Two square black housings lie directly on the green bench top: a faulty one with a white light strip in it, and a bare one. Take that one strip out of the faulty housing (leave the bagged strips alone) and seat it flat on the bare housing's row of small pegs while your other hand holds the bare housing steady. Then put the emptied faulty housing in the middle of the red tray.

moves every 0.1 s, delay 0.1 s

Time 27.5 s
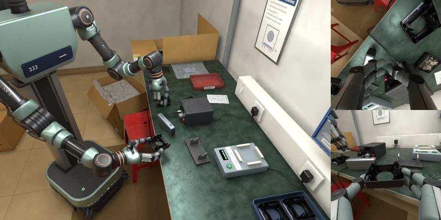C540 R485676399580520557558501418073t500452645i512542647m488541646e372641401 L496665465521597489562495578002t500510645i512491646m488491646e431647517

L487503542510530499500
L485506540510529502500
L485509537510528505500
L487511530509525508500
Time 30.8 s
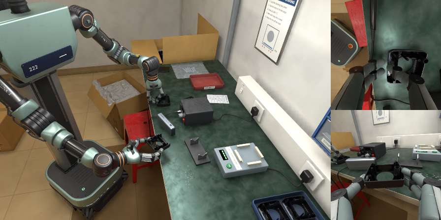C540 R485676399580521557558501418073t500452645i512542647m488541646e372641401 L483684494506600501599494509002t500510645i512491646m488491646e425639550

L501503501
L501504501
hold
L502503500
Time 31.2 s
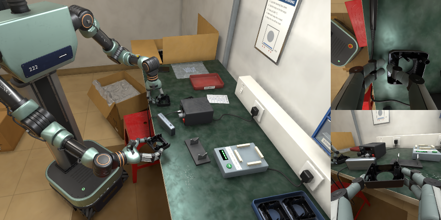C540 R485676399580521557558501418073t500452645i512542647m488541646e372641401 L483685495506600501599494509002t500510645i512491646m488491646e425639550

L502503500t500501501
hold
L501503500
L501502500
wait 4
Lt500502500
Lt500495500i500504500m500504500
hold
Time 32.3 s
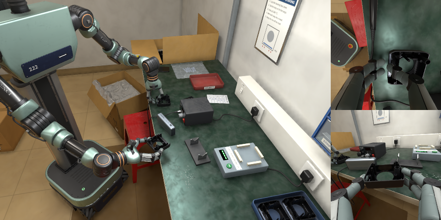C540 R485676399580520557558501418073t500452645i512542647m488541646e373641401 L483685495506600501599494509002t500510645i512491646m488491646e425639550

Li500505500m500505500
L501503500t500498498i500501499m500501499
Lt500491495i500506497m500506497
L501503500500500501500t500485492i500510495m500511495
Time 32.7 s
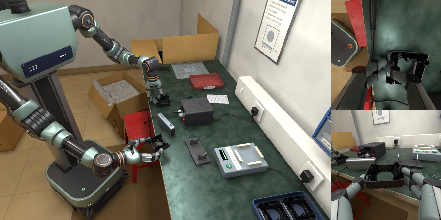C540 R485676399580521557558501418073t500452645i512542647m488541646e373641401 L483685495506600501599494509000t500507646i512495646m488495646e425639550

Lt500484492i500512495m500512495
Li500511495m500511495
Lt500490495i500507497m500507497
Lt500489494i500508496m500508496
Lt500486492i500510495m500510495
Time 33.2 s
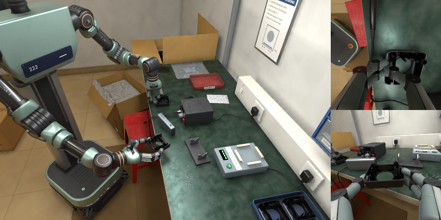C540 R485676399580521557558501418073t500452645i512542647m488541646e372641401 L483685495506600501599494509000t500503644i512498645m488498645e425639550

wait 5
L501501500
hold
L502500500
L502499500
L502498500
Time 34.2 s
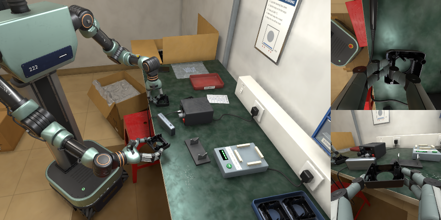C540 R485676399580521557558501418073t500452645i512542647m488541646e372641401 L483685495506600501599494509000t500503644i512498645m488498645e425639550

L501497500
L501496501
L502497501
L502499500
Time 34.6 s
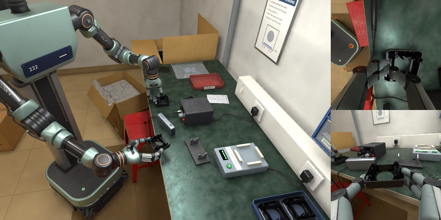C540 R485676399580520557558501418073t500452645i512542647m488541646e372641401 L483682495506600501599494509000t500503644i512498645m488498645e426638551

hold
hold
hold
L501492500
L501482500
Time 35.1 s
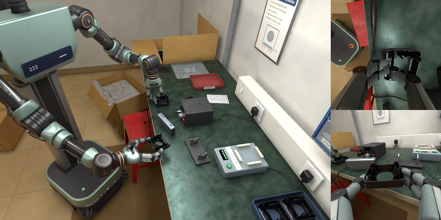C540 R485676399580521557558501418073t500452645i512542647m488541646e372641401 L483682495506600501599494509000t500503644i512498645m488498645e427638551

L503480498499496499500
L505483495498491498500
L508488489496483496500
L510493484494476494500
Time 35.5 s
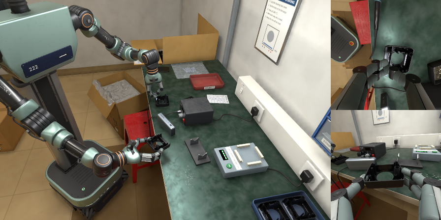C540 R485676399580520557558501418073t500452645i512542647m488541646e372641401 L483673493507600500598493516000t500503644i512498645m488498645e431634553

L511495481492472493500
L512495480492469493500
L512495479492468494500
L512495478492468494500
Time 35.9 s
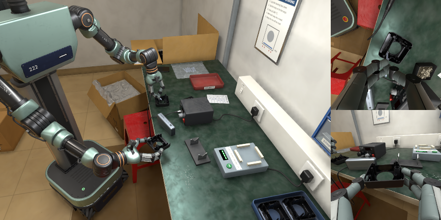C540 R485676399580521557558501418073t500452645i512542647m488541646e372641401 L488670485519598494582487555000t500503644i512498645m488498645e430639546

L512496477492467496500
L511498476491468498500
L511499475491467500500
L511500476491468502500
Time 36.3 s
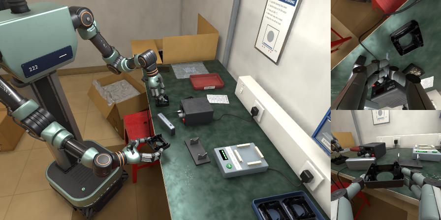C540 R485676399580521557558501418073t500452645i512542647m488541646e372641401 L493667475528596493545493589000t500503644i512498645m488498645e427647529

L510501475491468503500
L509501474490468504500
L508501474490469505500
L508501473489468506500
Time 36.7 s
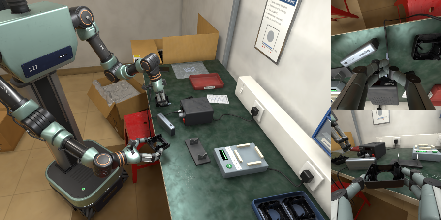C540 R485676399580521557558501418073t500452645i512542647m488541646e372641401 L496667465527596494504506600000t500503644i512498645m488498645e428649512

L508500472489468506500
L507500472490468506500
L506499472490468506500
L505499472490468506500
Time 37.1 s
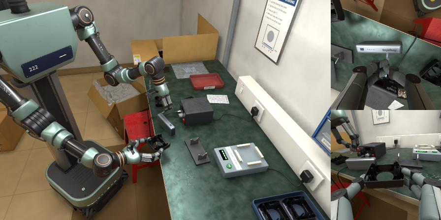C540 R485676399580521557558501418073t500452645i512542647m488541646e372641401 L499666451522597490450520584000t500503644i512498645m488498645e430646499

L504499471491469506500
L503499470492468507500
L502498470493467508500
L501498471495468508500
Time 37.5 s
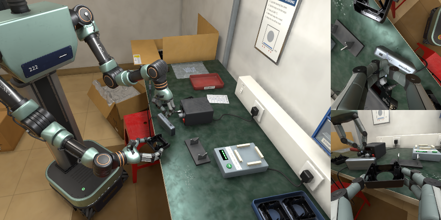C540 R485676399580521557558501418073t500452645i512542647m488541646e372641401 L500665438518597487415522548000t500503644i512498645m488498645e432643488

L501498470497468508500
L500498470499468509500
L499498469501468510500
L499498469502468510500
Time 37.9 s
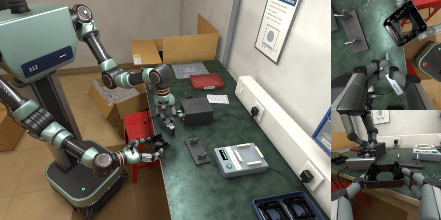C540 R485676399580521557558501418073t500452645i512542647m488541646e372641401 L500663427513599489401514506000t500503644i512498645m488498645e435635476

L499498471502470510500
L500499475501473509500
L500502480500478507500
L500506486500485506500
